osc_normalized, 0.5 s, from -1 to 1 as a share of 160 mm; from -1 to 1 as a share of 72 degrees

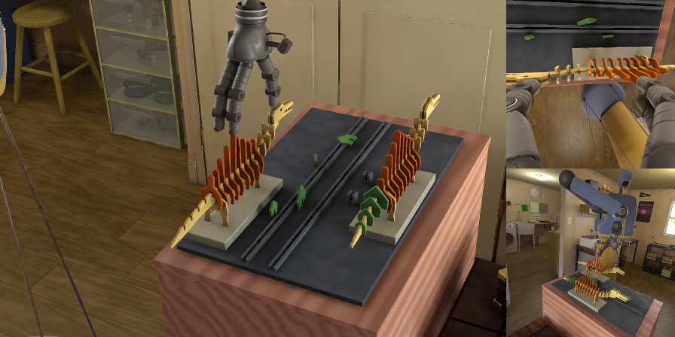R 621 -204 193, -10 -11 -99, -74 -65 15, 146, tips 0 -88 176, 15 78 180, -15 84 178. Base. Camera 284 -1552 927, 20 82 -53, 96 -27 -5

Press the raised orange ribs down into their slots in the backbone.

[-0.148, -0.154, 0.108, 0.016, -0.009, 0.000, -0.71, 0.000, 0.030, -0.003, 0.000, 0.065, -0.029, 0.000, -0.018, -0.003, -0.001, -0.001, -0.001]
